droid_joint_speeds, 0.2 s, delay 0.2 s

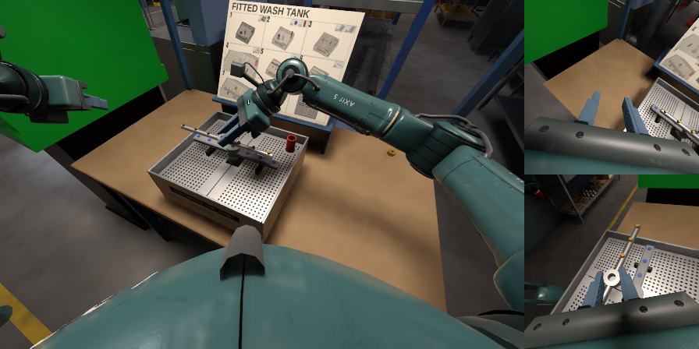R joints 72 24 -69 86 -76 62 -42, 491 63 225, -6 77 -63, 100 8 0, 26. L joints 39 61 -16 123 -130 85 37, 514 337 309, 78 2 -63, 1 -100 -1, 40. Torso joints 408. Base. Head -4 50. Camera 106 -5 531, 64 -5 -77, -7 -100 0

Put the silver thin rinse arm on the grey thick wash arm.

[-0.01, -0.06, 0.08, -0.38, 0.13, 0.13, -0.35, 0.86, -0.01, 0.01, 0.01, 0.01, 0.01, -0.01, 0.00, 0.64, 0.000, 0.000, 0.000, 0.00, 0.00, 0.00]
